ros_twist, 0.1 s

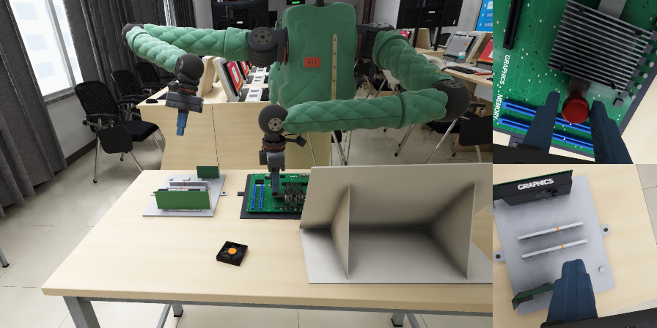R 516 -551 1010, 32 -23 -92, -14 -97 19, 0. L 642 -256 865, 0 0 -100, 100 2 0, 31. Base. Camera 1452 -335 1325, -90 -1 -43, 2 100 -5

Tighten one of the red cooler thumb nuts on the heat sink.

right_twist: {linear: {x: 0.000, y: 0.000, z: 0.000}, angular: {x: 0.00, y: 0.00, z: 0.00}}
right_gripper: {position: 0.000}
left_twist: {linear: {x: 0.005, y: 0.001, z: 0.000}, angular: {x: -0.02, y: -0.05, z: 2.03}}
left_gripper: {position: 0.031}
cmd_vel: {linear: {x: 0.000, y: 0.000}, angular: {z: 0.00}}
